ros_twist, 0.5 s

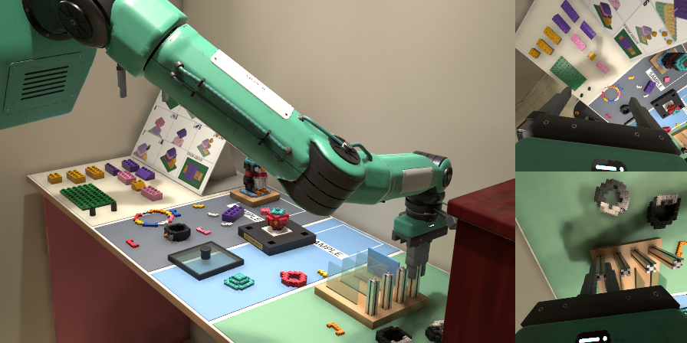R 567 -573 74, -1 0 -100, -95 32 1, 16. L 659 240 291, 0 0 -100, 29 -96 0, 110. Base. Camera -616 -992 709, 78 53 -34, 57 -82 2

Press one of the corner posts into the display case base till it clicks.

right_twist: {linear: {x: 0.001, y: 0.001, z: 0.039}, angular: {x: 0.00, y: 0.00, z: 0.00}}
right_gripper: {position: 0.000}
left_twist: {linear: {x: 0.000, y: 0.000, z: 0.000}, angular: {x: 0.00, y: 0.00, z: 0.00}}
left_gripper: {position: 0.110}
cmd_vel: {linear: {x: 0.000, y: 0.000}, angular: {z: 0.000}}
